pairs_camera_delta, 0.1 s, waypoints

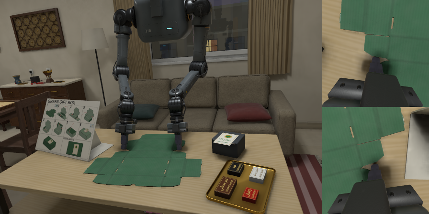R -193 209 1217, -8 100 -2, -96 -7 26, 0. L 91 200 1149, 8 99 -7, -94 10 31, 0. Base. Camera 545, -10 -95 -29

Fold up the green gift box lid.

R: position x=+47 y=-23 z=+59 rotation rx=-0.4 ry=-0.3 rz=+0.1 grip=+1 | L: position x=+43 y=-17 z=+45 rotation rx=+0.0 ry=-0.8 rz=+0.1 | base forward=+0 left=+0 turn_left=+0.0
